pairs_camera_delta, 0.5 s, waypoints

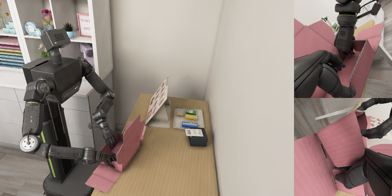R -192 403 1206, 53 81 24, 34 -46 82, 0, tips 16 31 103, 18 41 105, 3 41 104, -10 40 101, -23 40 92. L -239 300 1290, 16 91 38, -53 -24 81, 51, tips 13 -7 105, 18 -70 105, 3 -71 105, -10 -71 102, -24 -73 92. Base. Camera 979, 3 -87 -50

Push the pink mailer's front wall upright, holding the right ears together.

R: position x=-1 y=+0 z=-1 rotation rx=-2.9 ry=+4.3 rz=-6.7 grip=+1 thumb thumb_x=+5 thumb_y=+27 thumb_z=-15 index index_x=-2 index_y=-22 index_z=-11 middle middle_x=+1 middle_y=-3 middle_z=-2 ring ring_x=+0 ring_y=-2 ring_z=-1 little little_x=+0 little_y=-1 little_z=-1 | L: position x=+0 y=+1 z=+0 grip=-1 thumb thumb_x=-1 thumb_y=-2 thumb_z=+0 index index_x=+0 index_y=+0 index_z=+0 middle middle_x=+0 middle_y=+1 middle_z=+0 ring ring_x=+0 ring_y=+0 ring_z=+0 little little_x=+0 little_y=+0 little_z=+0
